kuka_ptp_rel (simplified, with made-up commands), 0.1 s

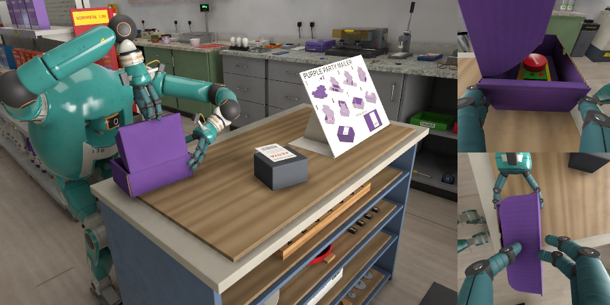R joints 135 54 -64 83 103 -104 75, 556 -77 222, 13 10 -99, 97 -21 10, 31, tips 0 -29 146, 12 26 146, -12 14 140. L joints 92 58 -52 86 132 -65 22, 546 22 54, -19 -86 -48, -98 21 0, 126, tips 0 75 145, 12 -75 145, -12 -74 146. Torso joints 315. Base. Camera 1350 -628 513, -62 68 -41, 75 66 -5

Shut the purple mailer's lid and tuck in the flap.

R: PTP_REL {A1 -0.01, A2 0.99, A3 -0.78, A4 3.75, A5 -0.13, A6 1.12, A7 2.35}
R: GRIP(55.8)
R: SET_middle({middle_x 0.0, middle_y 1.8, middle_z 0.6})
L: PTP_REL {A1 0.05, A2 -0.06, A3 -0.02, A4 -0.10, A5 -0.01, A6 -0.04, A7 0.00}
L: GRIP(117.9)
